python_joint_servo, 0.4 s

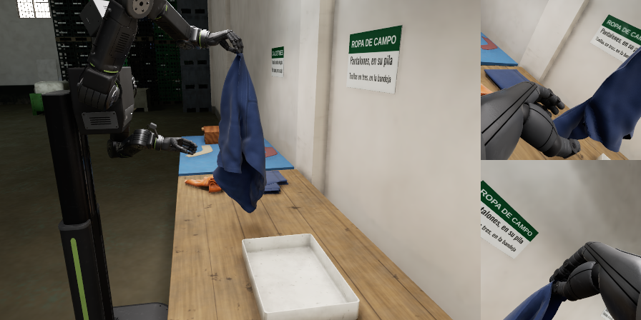R joints 156 16 -129 113 61 -79 113, 549 -91 1511, 69 -24 -68, 64 -23 73, 0, tips 10 33 105, 19 41 105, 4 44 106, -11 38 103, -23 40 92. L joints -13 15 -60 133 -67 -67 137, 351 -11 1138, 73 -62 -29, -65 -76 0, 49, tips 13 -9 104, 18 -71 105, 4 -70 105, -10 -71 102, -23 -73 92. Torso joints 928. Base. Camera 363 -1360 1470, 14 95 -28, 99 -15 -1
right.servo_j([2.719, 0.273, -2.243, 1.969, 1.060, -1.374, 1.972])
right.gripper.move(0.000)
right.move_thumb(0.010, 0.033, 0.105)
right.move_index(0.019, 0.041, 0.105)
right.move_middle(0.004, 0.044, 0.106)
right.move_ring(-0.011, 0.038, 0.103)
right.move_little(-0.023, 0.040, 0.092)
left.servo_j([-0.233, 0.269, -1.045, 2.321, -1.176, -1.165, 2.397])
left.gripper.move(0.049)
left.move_thumb(0.013, -0.009, 0.104)
left.move_index(0.018, -0.071, 0.105)
left.move_middle(0.004, -0.070, 0.105)
left.move_ring(-0.010, -0.071, 0.102)
left.move_little(-0.023, -0.073, 0.092)
torso.move(0.928)
base.move(0.000, 0.000, 0.000)

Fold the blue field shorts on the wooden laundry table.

right.servo_j([2.709, 0.186, -2.247, 1.900, 1.088, -1.363, 1.989])
right.move_thumb(0.017, 0.067, 0.086)
right.move_index(0.015, 0.022, 0.095)
right.move_middle(0.004, 0.032, 0.100)
right.move_ring(-0.011, 0.038, 0.102)
left.servo_j([-0.242, 0.184, -0.997, 2.260, -1.239, -1.207, 2.417])
left.gripper.move(0.050)
left.move_thumb(0.013, -0.008, 0.104)
left.move_index(0.018, -0.070, 0.106)
